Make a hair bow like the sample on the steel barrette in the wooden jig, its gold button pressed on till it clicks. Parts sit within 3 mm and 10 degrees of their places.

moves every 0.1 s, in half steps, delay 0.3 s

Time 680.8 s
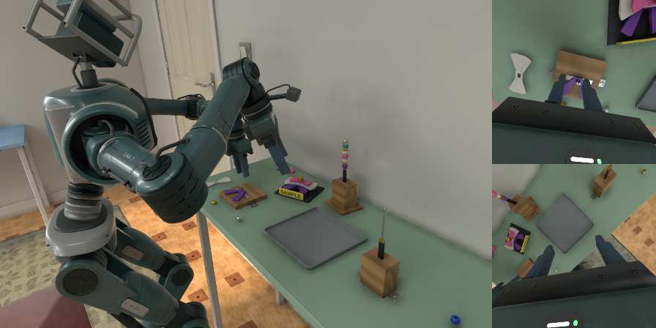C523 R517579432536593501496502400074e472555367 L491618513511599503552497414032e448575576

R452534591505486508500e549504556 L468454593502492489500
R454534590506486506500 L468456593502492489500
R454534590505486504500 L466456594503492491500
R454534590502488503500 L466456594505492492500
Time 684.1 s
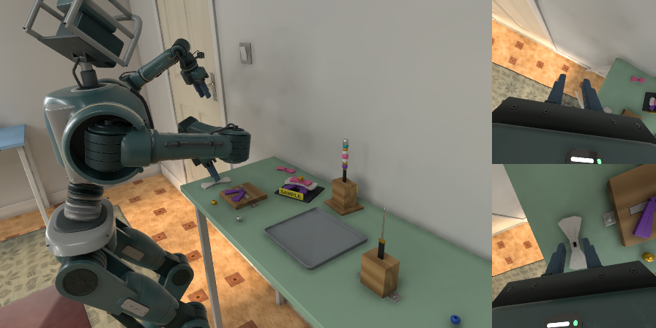C523 R465634535529595513540500408030e489577464 L456572608529591529570500429032e376556612

hold
hold
hold
R500500500500498500470
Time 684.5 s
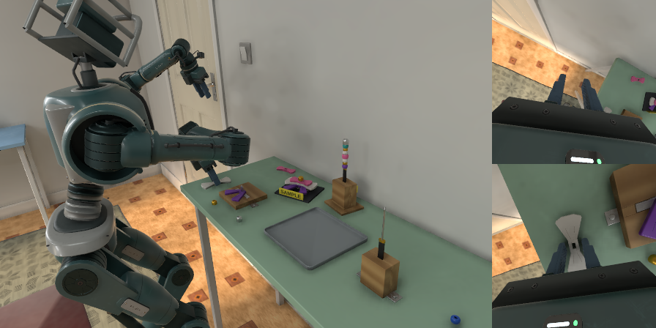C523 R464638535529595513540500408030e488578464 L456572608529591529570500429032e376556612

hold
R502500499500500500500
hold
hold
hold
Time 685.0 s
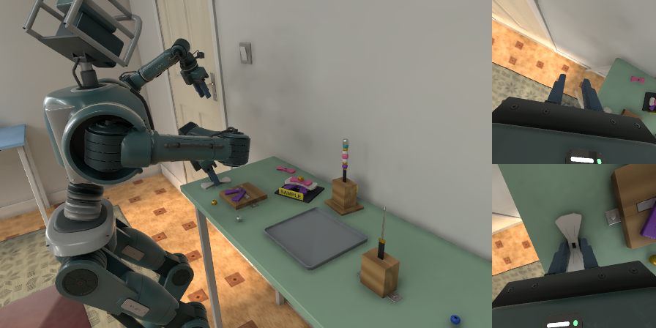C523 R464638535529595513541500409022e488578464 L456572608529591529570500429032e376556612

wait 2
R500480500500498500500
R500460500498492501500
R502444496497476502500
R508436490495458503500
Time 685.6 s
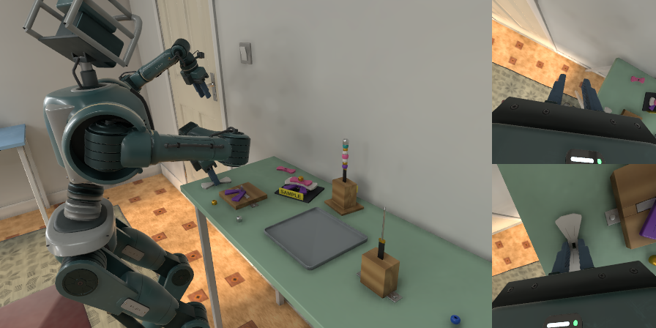C523 R464638535529595513541500409017e488578464 L456572608529591529570500429032e376556612

R518440481492446503500
R526450471492440503500
R532462465495438503500
R534472461495436503500
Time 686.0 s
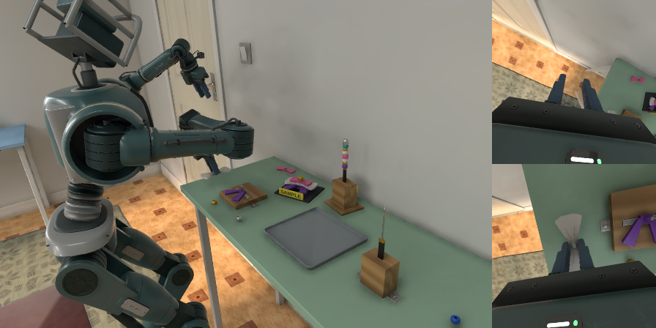C523 R466625533524596516560499420017e491572461 L456572608529591528570500429032e376556612

R534482461497436502500
R536488460497436502500
R538492459499438503500
R536494457502438503500
